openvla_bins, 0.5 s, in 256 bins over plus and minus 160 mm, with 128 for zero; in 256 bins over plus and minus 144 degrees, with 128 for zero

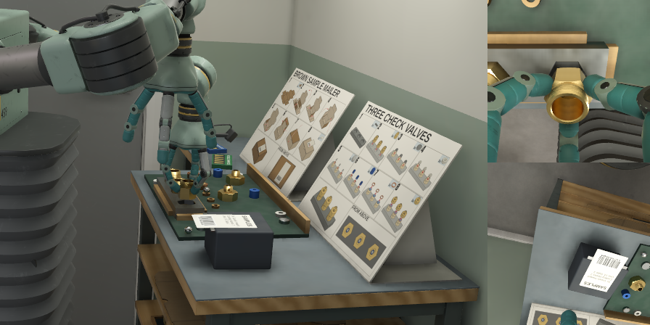R -126 -32 1351, -8 97 25, 0 -25 97, 142, tips 0 -82 147, 71 41 147, -71 41 147. L -122 51 1772, -8 97 25, 71 23 -67, 29, tips 0 22 145, 20 -12 146, -20 -11 146. Base. Camera 572, 7 -97 -25

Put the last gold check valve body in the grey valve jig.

128 128 128 128 128 128 255 128 128 128 128 128 128 128 128 128 127 131 130 128 128 128 26 128 128 128 128 128 128 128 127 128 128 128 128
